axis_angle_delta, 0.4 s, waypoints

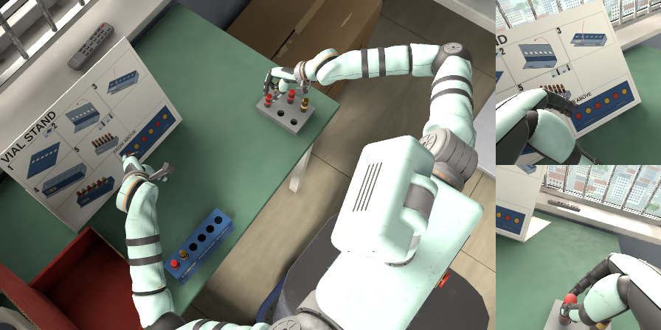R 527 -276 75, 7 50 -86, 99 -12 0, 5, tips 13 25 105, 13 50 106, 6 37 62. L 603 100 151, -5 -47 -88, -100 1 5, 81, tips 13 11 103, 18 -89 104, 3 -89 105. Base. Camera 121 333 1367, 23 -30 -93, -77 -63 1

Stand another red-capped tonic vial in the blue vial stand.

right position: 0.1 0.0 0.5; gripper: 0.0; thumb: 0.1 1.3 -0.5; index: 0.2 -1.3 -0.6; middle: 0.0 0.0 -0.5
left position: 0.0 0.0 0.0; thumb: 0.0 0.0 0.0; index: 0.0 0.0 0.0; middle: 0.0 0.0 0.0
base: 0.0 0.0 0.0
